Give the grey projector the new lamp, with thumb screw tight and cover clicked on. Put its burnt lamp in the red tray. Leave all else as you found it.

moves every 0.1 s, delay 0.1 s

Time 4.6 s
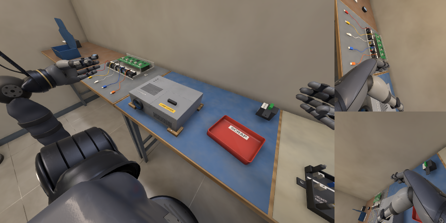C545 R574534295423491564563511577096t515488623i521606624m504606625r487607622l472604602e620589190 L430539357590488542538473411096t515512623i521394624m504394625r487393622l472396602e412615294 E542545

hold
R500498500 L500499500
R500495500e500495500 L500495500e500495500
R500490500e500490499 L500490500e500490500
R500486500e499485499 L500485500e501485499
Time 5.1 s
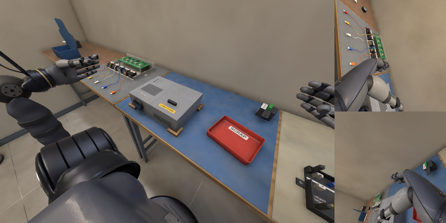C545 R574533295423491564563511577096t515488623i521606624m504606625r487607622l472604602e620590190 L430539357590488542538473411096t515512623i521394624m504394625r487393622l472396602e411616294 E542545

R500481500e500481499 L500481499e501481499
R500477500e500478501 L500478500e499478500
R500474499e502476503 L500474500e496475503
R500476500e501478502 L500476500e497477503
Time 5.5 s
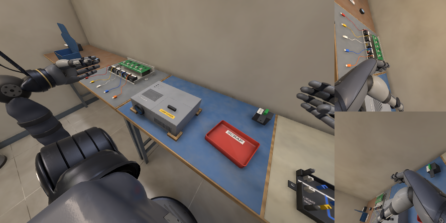C545 R574533295423491564563511577096t515488623i521606624m504606625r487607622l472604602e620590190 L430538357590488542538473411096t515512623i521394624m504394625r487393622l472396602e411616295 E542545

R500480500e500480500 L500480500e500480500
R500481500e500481500 L500480500e501481500
R500479499e500480500 L500479500e500480500
R500478500e500479500 L500479500e500479500
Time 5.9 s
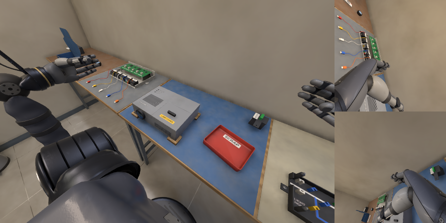C545 R574532295423491564563511577096t515488623i521606624m504606625r487607622l472604602e620589191 L430537357590488542538473411096t515512623i521394624m504394625r487393622l472396602e410615295 E542545

R500478500e500479500 L500479500e500479500
R500480500e500480499 L500480500e501480500
R500480500e500480499 L500480500e500480500
R500481500e500480499 L500480499e500480499
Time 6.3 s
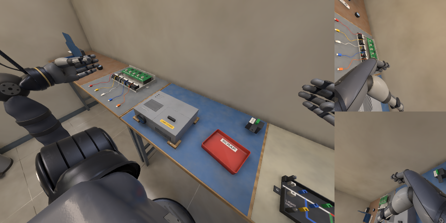C545 R574532295423491564563511577096t515488623i521606624m504606625r487607622l472604602e620589191 L430538357590488542538473411096t515512623i521394624m504394625r487393622l472396602e410615295 E542545

R500480500e500480500 L500479499e500480500
R500479500e500480500 L500479500e500480500
R500479500e500479500 L500479500e500479500
R500480500e500480499 L500480500e500480500
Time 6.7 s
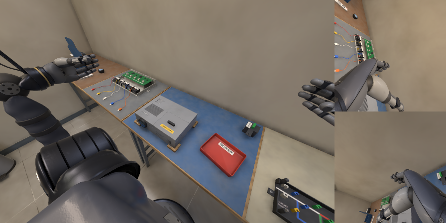C545 R574532295423491564563511577096t515488623i521606624m504606625r487607622l472604602e620588191 L430537357590488542538473411096t515512623i521394624m504394625r487393622l472396602e410614295 E542545

R500480499e500481500 L500481500e500481500
R500481499e500481500 L500481500e500481500
R500481500e500481500 L500481500e500481500
R500481500e500481500 L500481500e501481500
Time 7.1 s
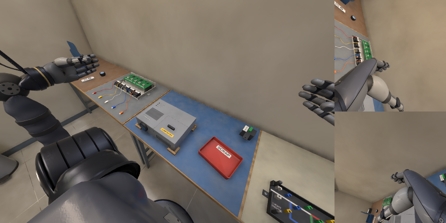C545 R574532294423491564563511577096t515488623i521606624m504606625r487607622l472604602e620589191 L430537357590488542538473411096t515512623i521394624m504394625r487393622l472396602e410615295 E542545

R500481500e499481500 L500481500e501481499
R500481500e499481499 L500481500e501481499
R500483500e499481498 L500483500e502482498
R500487500e498484496 L500487500e504486497
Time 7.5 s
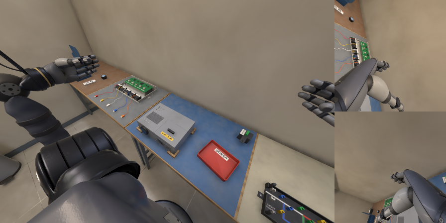C545 R574532295423491564563511577096t515488623i521606624m504606625r487607622l472604602e620590191 L430538357590488542538473411096t515512623i521394624m504394625r487393622l472396602e411615295 E542545

R500492500e499490497 L500492499e503491498
hold
L500499500
hold
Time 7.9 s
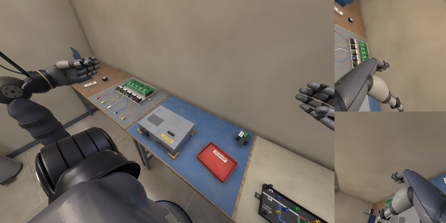C545 R574534295423491564563511577096t515488623i521606624m504606625r487607622l472604602e620589190 L430540357590488542538473411096t515512623i521394624m504394625r487393622l472396602e412616294 E542545

hold
L500499500
B500500501
B498500510
B494500526
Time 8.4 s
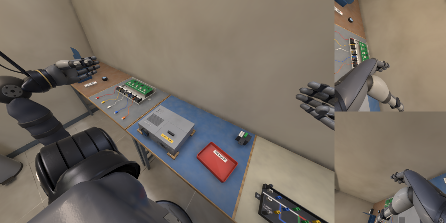C545 R574534295423491564563511577096t515488623i521606624m504606625r487607622l472604602e620589190 L430539357590488542538473411096t515512623i521394624m504394625r487393622l472396602e412615295 E542545

L498500499 B490500544
R496498499 B487499556
L496500498 B485499562
B485499561
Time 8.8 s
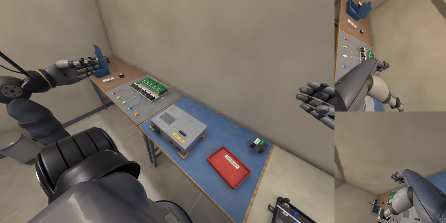C545 R574534295423491564563511577096t515488623i521606624m504606625r487607622l472604602e619589187 L430539357590488542538473411096t515512623i521394624m504394625r487393622l472396602e414616297 E542545

R501500500 B487499554
B490500542
B494500526
R502500500 L503499501
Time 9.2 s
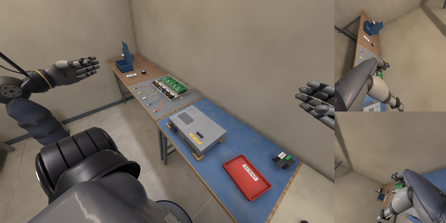C545 R574533295423491564563511577096t515488623i521606624m504606625r487607622l472604602e620589190 L430539357590488542538473411096t515512623i521394624m504394625r487393622l472396602e413616295 E542545

R503501499 L503499502
hold
R501500500
L499500499
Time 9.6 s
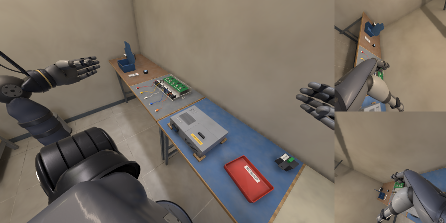C545 R574534294423491564563511577096t515488623i521606624m504606625r487607622l472604602e619589189 L430539357590489542538473411096t515512623i521394624m504394625r487393622l472396602e411615294 E542545

hold
hold
hold
hold
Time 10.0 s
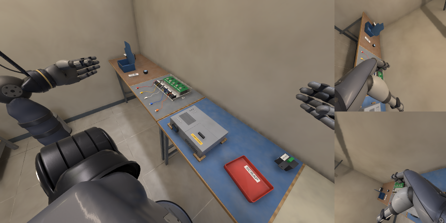C545 R575534295423491564563511577096t515488623i521606624m504606625r487607622l472604602e620589190 L430539357590488542538473411096t515512623i521394624m504394625r487393622l472396602e412615294 E542545

E488502
E461506
E428511
E400515
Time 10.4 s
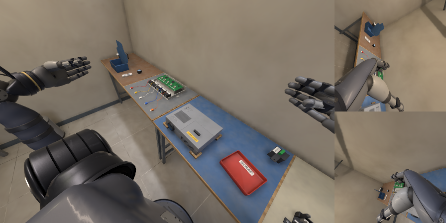C546 R568533301418491557556511582096t515488623i521606624m504606625r487607622l472604602e623589201 L419539351586488550545473415096t515512623i521394624m504394625r487393622l472396602e406615286 E536546

E388516
E396515
E422511
hold
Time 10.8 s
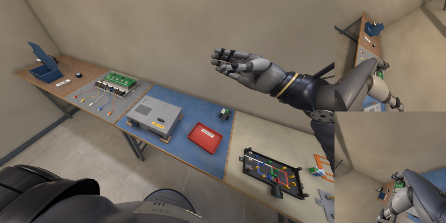C550 R530532325401491515514511598096t515488623i521606624m504606625r487607622l472604602e623587259 L375538303555488582578473444096t515512623i521394624m504394625r487393622l472396602e391614240 E510549

hold
hold
hold
hold
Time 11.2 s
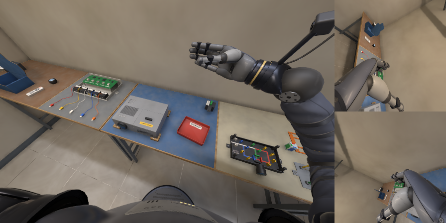C550 R520532328400491504503511599096t515488623i521606624m504606625r487607622l472604602e620587272 L368537290546488588584473452096t515512623i521394624m504394625r487393622l472396602e391614229 E504550

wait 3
Li501500500r500507501l500501501
Li502500500m501500500r500533498l502518507
Lm502500500r502561474l505549500
Li502500500r502555453l507562474
Lr504531452l505543454
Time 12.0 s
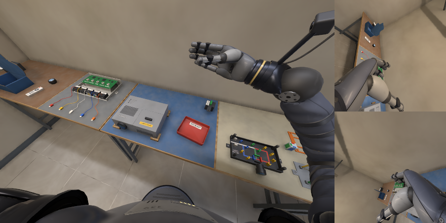C550 R520532328400491504503511599096t515488623i521606624m504606625r487607622l472604602e620587272 L368537290546488588584473452096t515512623i523395624m505394625r486430618l473418609e391614229 E504550

Lr502507473l503515461
Ll501500480
Lr500500495l501500493
Rm500499500 Lr500500495
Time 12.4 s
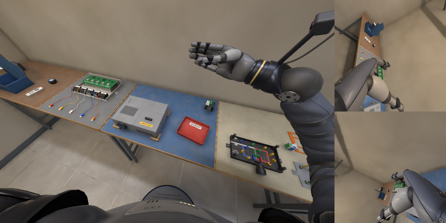C550 R520532328400491504503511599096t515488623i521606624m504606625r487607622l472604602e620587272 L368537290546488588584473452096t515512623i524395624m506394625r490460571l478461565e391614229 E504550

Ri498500500m500488501r500494501l500499500
Ri496500500m500457488r500467498l502482507
Ri495500500m502442464r502438474l505451500
Rm502456455r502445453l507438474
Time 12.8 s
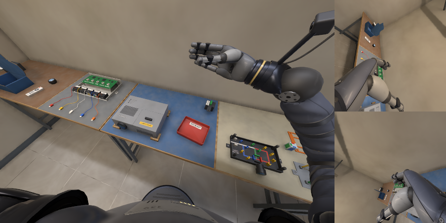C550 R520532328400491504503511599094t515488623i519606624m504589625r487596623l472600604e620587272 L368537290546488588584473452096t515512623i524395624m506394625r490460566l479461560e391614229 E504550

Ri498500500m502480465r503469452l505456455
Rl503484459
Rm500498493r500499491l500499480
Rm500500496r500500497
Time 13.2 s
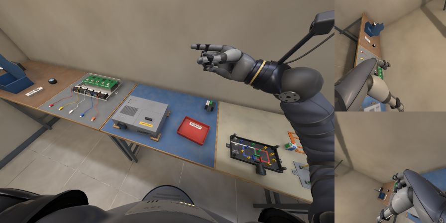C550 R520532328400491504503511599072t515488623i516605624m506544579r490539572l478538567e620587272 L368537290546488588584473452096t515512623i524395624m506394625r490460566l479461560e391614229 E504550

Rr501500498l501500498
R499500499499499501500r500500498
R498499498498498502500r500500498
R497499498497496503500r500500498l500501499
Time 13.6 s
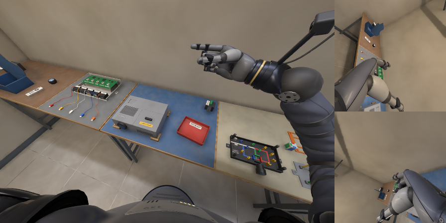C550 R520532328400491504502512599072t515488623i516605624m506544575r490539569l479538560e620587272 L368537290546488588584473452096t515512623i524395624m506394625r490460566l479461560e391614229 E504550

R496498496495495505500e500500501
R495497495493494507500r500501499e500500501
R494496494492492509500r500501499e499500501
R493494494490490510500e498501502
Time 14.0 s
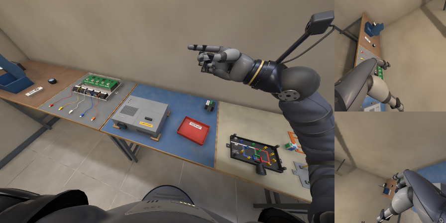C550 R518530326401483497494519598072t515488623i516605624m506544575r490540567l479539559e619587273 L368537290546488588584473452096t515512623i524395624m506394625r490460566l479461560e391613229 E504550

R494493494488489512500e498501502
R495491494487489514500e498501502
R496489494485488515500e497502503
R498487496483487517500e497502503
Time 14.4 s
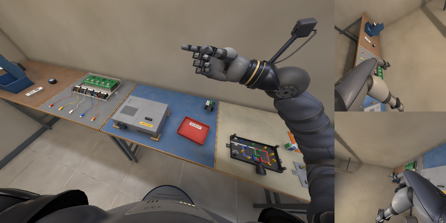C550 R516527323408464487474533591072t515488623i516605624m506544575r490540566l479539559e618588273 L368537290546488588584473452096t515512623i524395624m506394625r490460566l479461560e391614229 E504550

R500486499481487518500e497502503
R502485502479487519500e496502504
R505484506478488521500e496502504
R507484510476488522500e496502504
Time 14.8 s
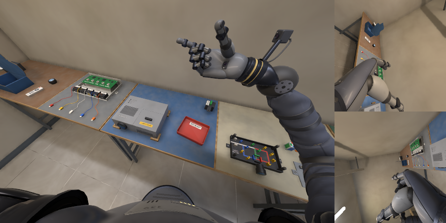C550 R516520322424437484447546571072t515488623i516605624m506544575r490540566l479539559e617589275 L368537290546488588584473452096t515512623i524395624m506394625r490460566l479461560e391614229 E504550

R509486515474488523500e495502504
R511489520472488523500e495503504
R512493526470489523500e495503504
R513497531469490523500e495502505
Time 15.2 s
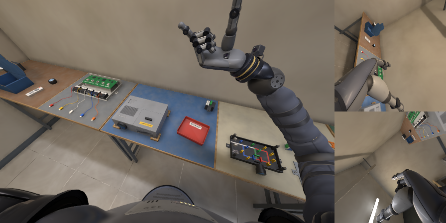C550 R521512329452412504420545540072t515488623i516606624m506544575r490540566l479539559e615589277 L368537290546488588584473452096t515512623i524395624m506394625r490460566l479461560e391614229 E504550

R513503535468490523500e495502504
R512510538466491523500e495502504
R510517540465492521500
R507524540464492520500
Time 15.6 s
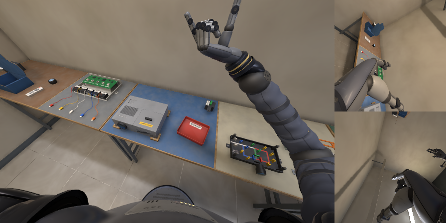C550 R528514346481412544404525509072t515488623i516605624m506544575r490540566l479539559e613590279 L368538290546488588584473452096t515512623i524395624m506394625r490460566l479461560e391614229 E504550

R504531539463492520500
R501537536463493519500e494503504
R498542532463493517500e494503504
R494546526463492515500e495502504
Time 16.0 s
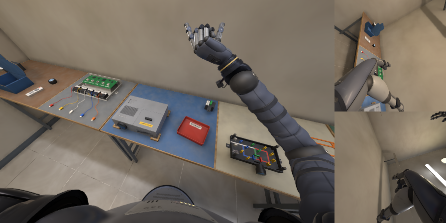C550 R531526363495440580400498492072t515488623i516605624m506544575r490540566l479539559e611591281 L368538290546488588584473452096t515512623i524395624m506394625r490460566l479461560e391614229 E504550

R491548520463492514500e496501504
R489549514463493513500e496500504
R487550509464493512500e496501503
R488550503465493512500e497502502
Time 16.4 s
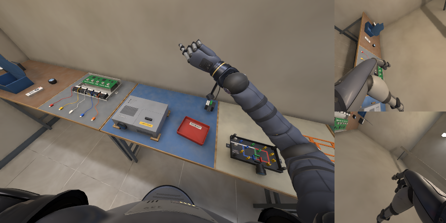C550 R527551375492497600406467491072t515488623i516606624m506544575r490540566l479539559e608592282 L368537290546488588584473452096t515512623i524395624m506394625r490460566l479461560e391614229 E504550

R489549498466493513500e498503500
R491546495468494513500e499504498
R493543492469495513500e500504496
R495540490470496513500e500505495
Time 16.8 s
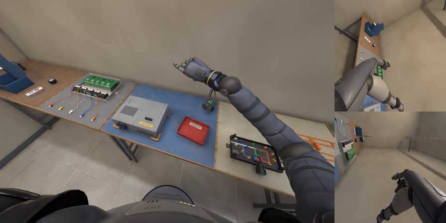C550 R521575375478543587415448504072t515488623i516606624m506544575r490540566l479539559e607593282 L368537290546488588584473452096t515512623i524395624m506394625r490460566l479461560e391614229 E504550

R496535488473497512500
R497530488475498511500
R498525489478498511500
R498520490481499510500
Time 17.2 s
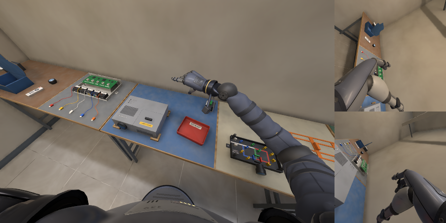C550 R519592369463570561425439524072t515488623i516605624m506544575r490540566l479539559e607596280 L368538290546488588584473452096t515512623i524395624m506394625r490460566l479461560e391614229 E504550

R498516490483499508500
R498513492486499506500
R499510494489499505500
R499507495492499504500
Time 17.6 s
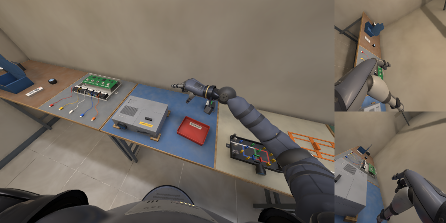C550 R517600364453578541432438539072t515488623i516605624m506544575r490540566l479539559e607598278 L368538290546488588584473452096t515512623i524395624m506394625r490460566l479461560e391614229 E504550

R499504497496500503500
R500502499498500501500
R500500499
hold
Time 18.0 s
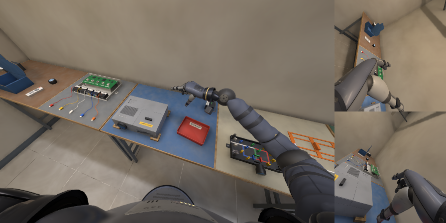C550 R517602362449579535435438544072t515488623i516605624m506544575r490540566l479539559e607599278 L368538290546488588584473452096t515512623i524395624m506394625r490460566l479461560e391614229 E504550

R500500500
Rt500501500i500499500 Lt500499500i500501500m500501500
Rt500509502i500491502 L503502506499502501500t500491501i500512501m500509500
Rt500512501i500488501 L508506516498504502500t500489501i500515501m500512500
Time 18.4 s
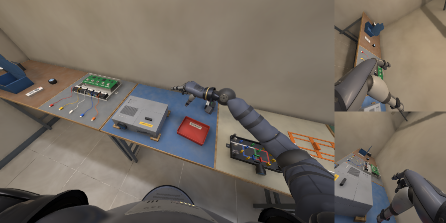C550 R517602362449579534435439544070t515489623i516604624m506544575r490540566l479539559e607599278 L368538290547489588584473452096t515511623i524396625m506394625r490460566l479461560e391614229 E504550

Rt500515501i500485501 L512510527497507503500t500485501i500513500m500512500
Rt500511500i500488500 L517513536496509505500t500488500i500511500m500512500
Rt500511500i500488500 L520515541495510506500t500487500i500512500m500512500
Rt500512500i500488500 L523515543494511506500t500486500i500513500m500512500
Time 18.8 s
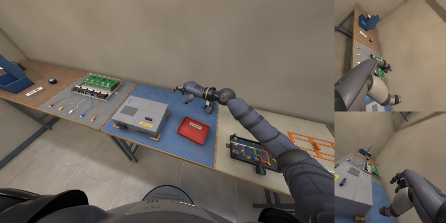C550 R517602362449579534435439544045t515505625i516587625m506544575r490540566l479539559e607599278 L374543303557496582579476444067t515495624i524414625m506411625r490460566l479461560e391614230 E504550

Rt500512500i500488500 L526515542494512507500t500487500i500512500m500512500
Rt500510500i500488500 L528515540495512508500t500490500i500511500m501512500
Rt500509500i500495500 L530515539495512508500t500491500i500505500m501512500
Rt500508500i500495500 L533514537495512509500t500498500i500504500m500505500
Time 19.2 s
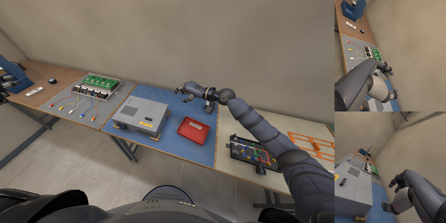C550 R517602362449579534435439544025t515518625i516572626m506544575r490540566l479539559e607599278 L387550321571510570570479432038t515480624i524429625m506426625r490460566l479461560e388612234 E504550

Rt500504499i500492499m500500499r500500499 L536514535496512510500t500497500m500504500
Rt502520494i503475493m500500497r500500497l500500498 L537514533496512511500t500496499i500503499m500503499
R495503502t500507498i500493498m500500499r500500499l500499500 L539514531497512512500t501481495i499510498m500510497r500499498l500499498
R487508505t502521494i502484494m500500498r500500498l500500498 L541513529497512513500t500494499i499503499m500503499r500499500l500500499
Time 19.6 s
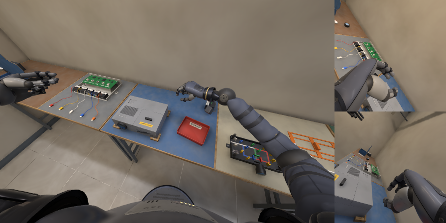C550 R517602362449579534435439544002t516532622i517556622m506544573r490540565l479539558e607599278 L403557336580526554559484421027t515475624i524433625m507432625r490460566l479461560e382606239 E504550

R477515508t499491503i498514504m500500502r500500502l500500501e484506511 L542514527497512513500t501486496i499507498m499507498r500499498l500500498
R468520511 L543514525497513514500t499509503i501494502m500495502r500500501l500500501
R464522512 L545515522498514515500i501494502
R464522512501500500500i499505501 L546516520499514516500
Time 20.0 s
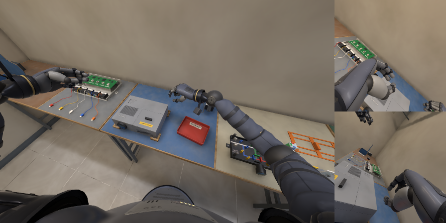C550 R505609366449579534434439544011t515529624i516565625m506544574r490540566l478539559e600601282 L422564347582544537545491411017t515467623i523435625m506436624r490460565l479461559e374595247 E504550

R472518510 L543517516499513516500i500498500
R482511506t500499500 L539516511499511515500m500499500
R489507503 L536516509500511515500e503488532
R494504502 L539519508500513518500e516509543
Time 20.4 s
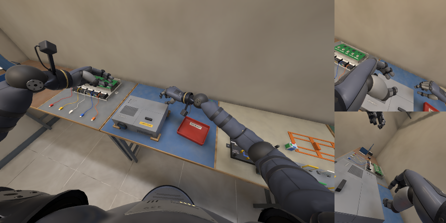C550 R494616370449579534434438544015t515526624i515568626m506544575r490540566l478539559e589605286 L440573352574564520528498404028t514474625i524432625m506432625r490460566l479461559e368578258 E504550

L544524508500515521500e525516550
L544528506501516524500e529515548
L542531503502517525500
R501499499 L537532499502517526500
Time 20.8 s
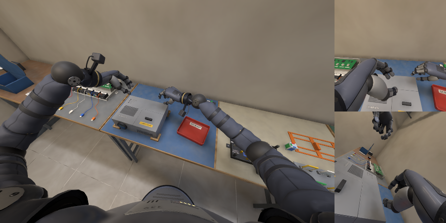C550 R493617370449579535434438544015t515525624i515568626m506544575r490540566l478539559e588605287 L458585354553585506504504400028t514475625i524431625m506432625r490460566l479461559e378584278 E504550

L530534497502517527500
L523537496502516526500
L518541496502515524500
L513543496501511518500
